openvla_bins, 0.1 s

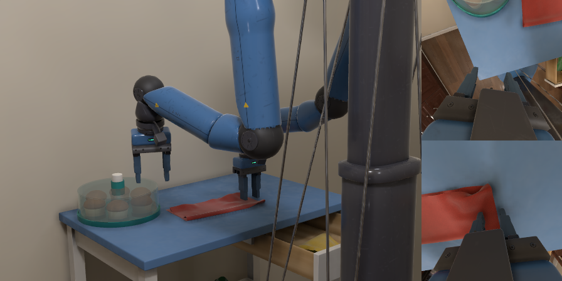R 123 170 1947, 3 98 19, 85 -13 52, 35. L -147 89 1566, 0 93 37, 99 -6 16, 60. Base. Camera 1401, -3 -98 -20

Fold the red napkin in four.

127 128 128 128 128 128 96 128 128 128 128 128 128 164 128 128 128
